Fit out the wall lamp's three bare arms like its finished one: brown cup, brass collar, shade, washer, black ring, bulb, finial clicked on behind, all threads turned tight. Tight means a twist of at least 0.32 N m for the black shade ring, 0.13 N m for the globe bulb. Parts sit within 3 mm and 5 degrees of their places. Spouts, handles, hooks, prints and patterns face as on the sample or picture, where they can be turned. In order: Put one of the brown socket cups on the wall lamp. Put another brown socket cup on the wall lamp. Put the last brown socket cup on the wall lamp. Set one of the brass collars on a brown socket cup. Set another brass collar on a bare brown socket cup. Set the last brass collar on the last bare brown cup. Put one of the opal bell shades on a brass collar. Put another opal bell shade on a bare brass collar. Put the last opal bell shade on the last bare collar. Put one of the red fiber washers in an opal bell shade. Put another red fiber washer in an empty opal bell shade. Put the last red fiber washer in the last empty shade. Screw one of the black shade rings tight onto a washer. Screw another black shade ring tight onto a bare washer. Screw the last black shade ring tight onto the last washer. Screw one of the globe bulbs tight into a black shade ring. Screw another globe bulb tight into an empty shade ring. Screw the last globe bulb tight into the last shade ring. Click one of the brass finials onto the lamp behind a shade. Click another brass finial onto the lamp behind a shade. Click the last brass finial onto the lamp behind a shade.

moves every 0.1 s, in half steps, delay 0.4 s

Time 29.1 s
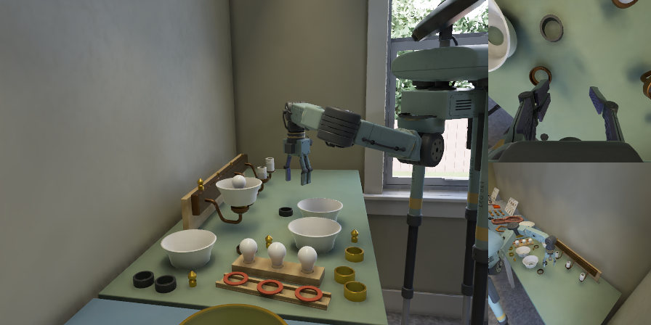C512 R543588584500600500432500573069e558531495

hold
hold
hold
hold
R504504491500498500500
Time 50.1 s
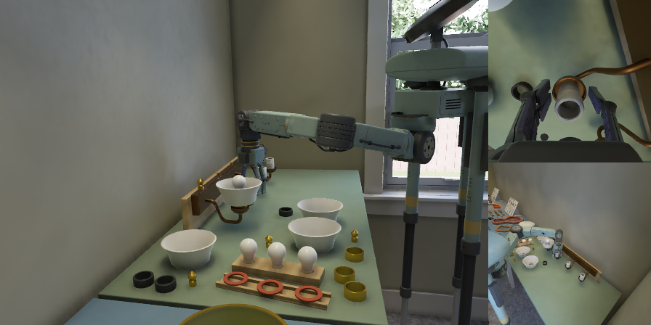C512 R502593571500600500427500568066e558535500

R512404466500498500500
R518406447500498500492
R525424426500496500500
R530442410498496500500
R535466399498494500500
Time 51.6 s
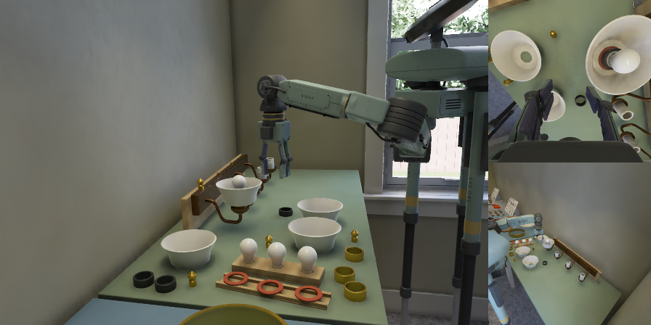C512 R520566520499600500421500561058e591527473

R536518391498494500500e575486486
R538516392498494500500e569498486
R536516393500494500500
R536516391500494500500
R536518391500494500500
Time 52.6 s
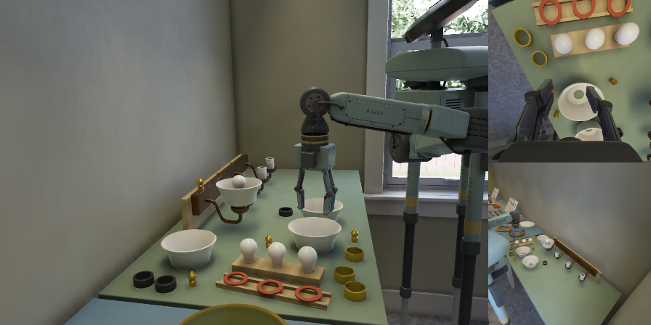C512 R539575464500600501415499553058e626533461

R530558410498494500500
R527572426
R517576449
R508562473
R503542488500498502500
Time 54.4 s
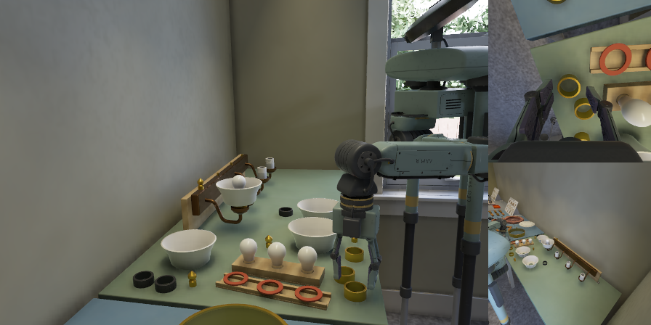C512 R551601428499600500412500547058e636548458

hold
R500498502500500500482
hold
R500500500
hold
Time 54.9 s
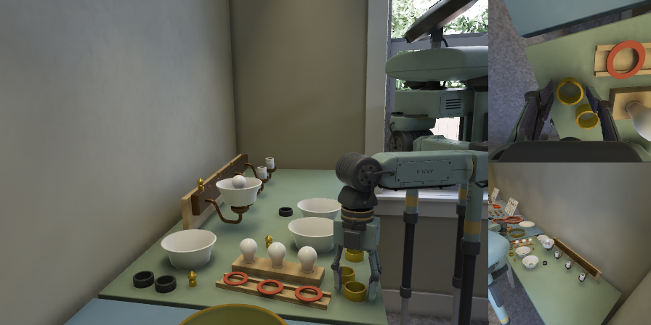C512 R552607428499600500412499547058e637551458

hold
hold
hold
hold
R500488500
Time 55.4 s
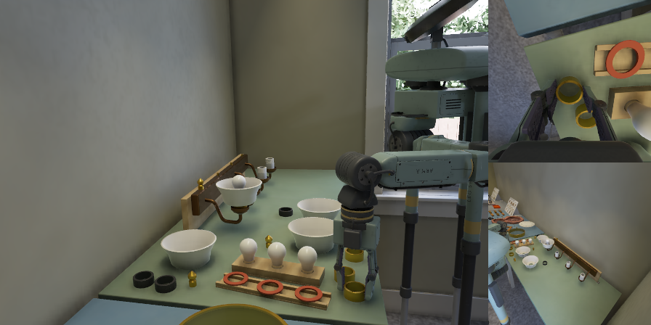C512 R552607428499600500412499547045e637551458

R500470502
R496440507
R494420517
R488406534
R483406549
R477416567
R472428580
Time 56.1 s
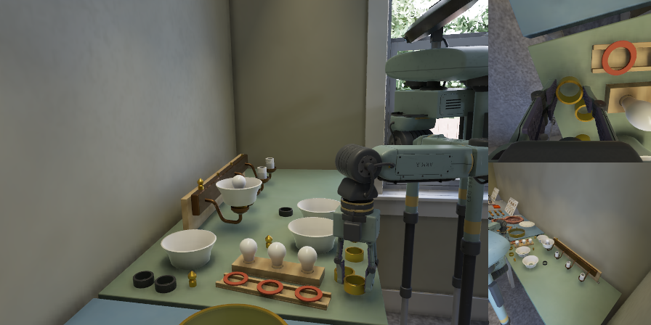C512 R551601429499600500412499547045e637548458

R468444589
R466454599
R465468603
R463476602
R463482604
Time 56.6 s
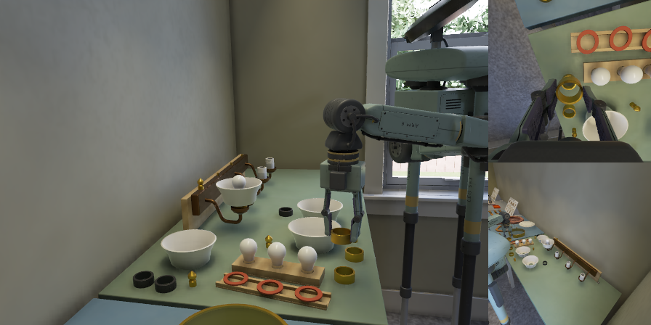C512 R547579443499600499412500547045e634536460

R463484604
R464486607
R464486607
R462486608
R462486608
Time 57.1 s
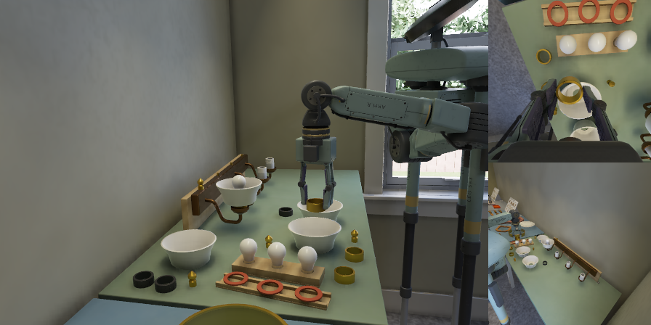C512 R538570469500600499412500547045e626530462

R464488609
R465488605
R465486605
R463486604
R462486606
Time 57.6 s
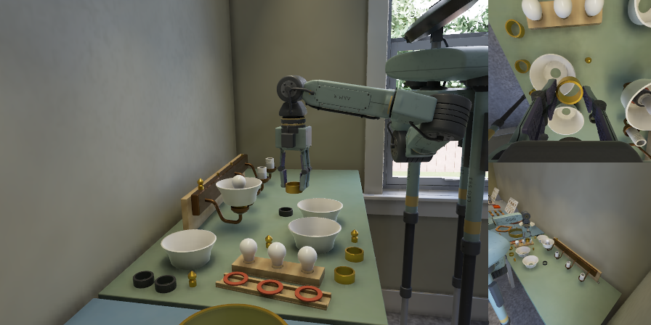C512 R528567496500600500412500547045e611525466

R462486606
R464486607
R465490605e424496557
R464494609e419510560
R463500604500500500500e425510563
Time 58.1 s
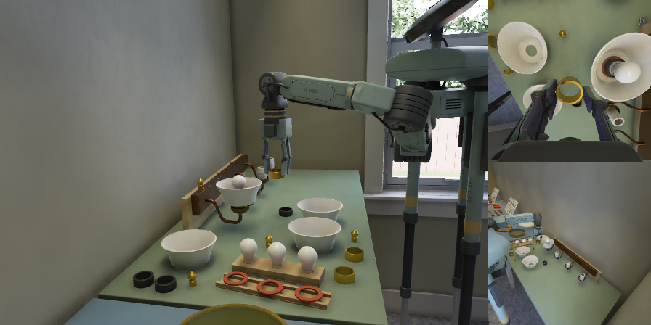C512 R519563524500600500412500547045e593520475

R462508606
R465520603
R470538588
R477554567
R486550536
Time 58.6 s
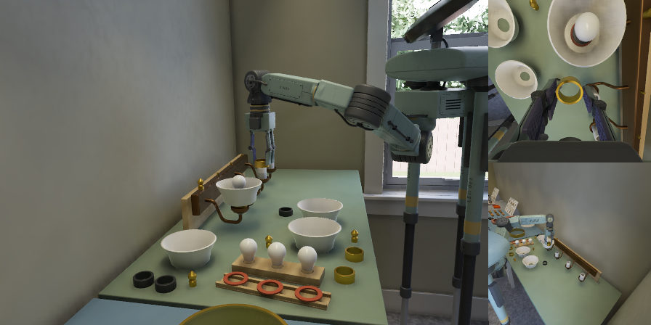C512 R509561551500600500412500547045e574519491

R495536515
R500518502
R500508500
hold
R500500500
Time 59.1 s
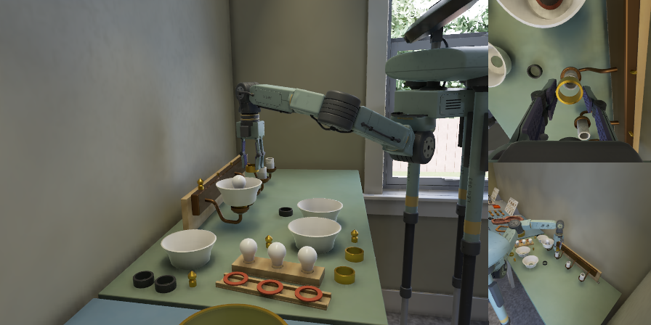C512 R502571571500600499412501547045e561522504

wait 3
R500510500
R500520500
R500528500
R500532498
R500546498
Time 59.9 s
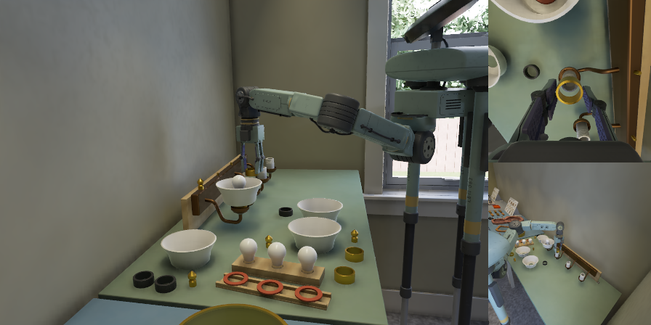C512 R502574571500600500412500547045e561524503

R500558500
R500552500
R500538500
R500518500
R500506500
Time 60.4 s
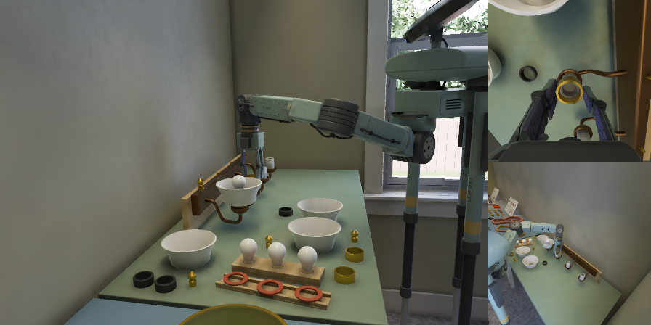C512 R502581571500600499412500547045e560527502

hold
hold
R500502500500500500510
hold
hold
hold
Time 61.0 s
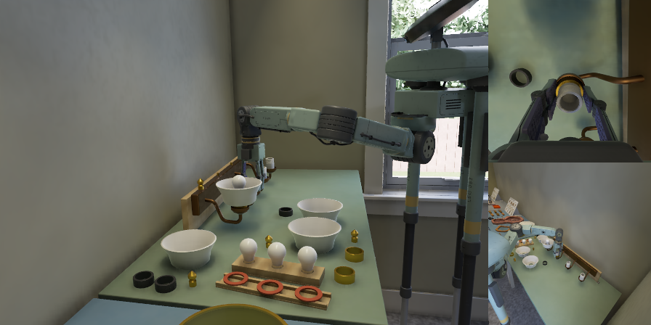C512 R502589571500600500412500547045e559531501

hold
hold
hold
hold
R500486500
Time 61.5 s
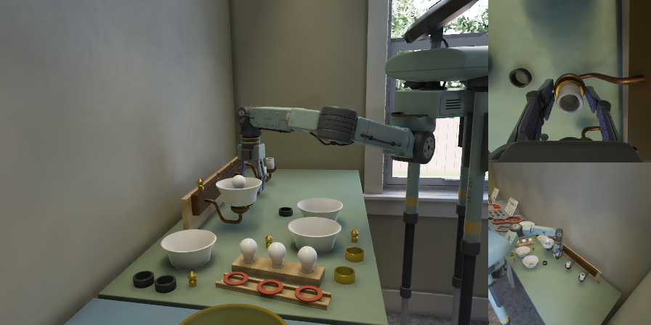C512 R502590571500600500412500547055e559531501

R500470498
R502442492500498500500
R505420485500496500500
R513408468500490500500
R521410449500486498504
R528424428500480498500
R532444413500474500500
R536470403500470500500
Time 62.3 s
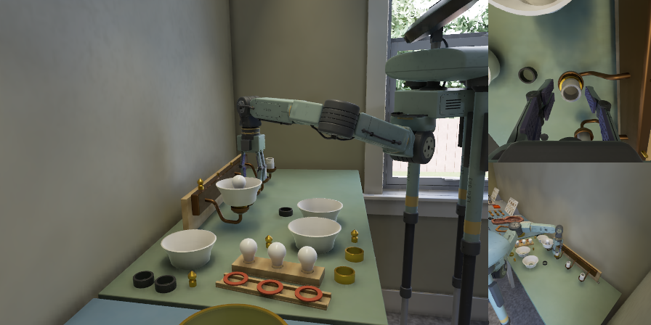C512 R503579570499600500411500546055e561526501

R539488398500468498500
R540502394498468498500
R540510394498468498500
R539516396500470500500e580502446
R539520396500470500500
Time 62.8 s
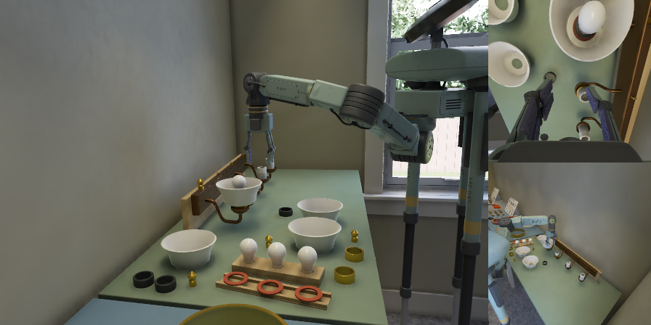C512 R510562551499600500404499528059e575518490

R539522398500470498500
R539522398498470498500
R539520398498470500500
R539520398498468500500
R542522395500468500500
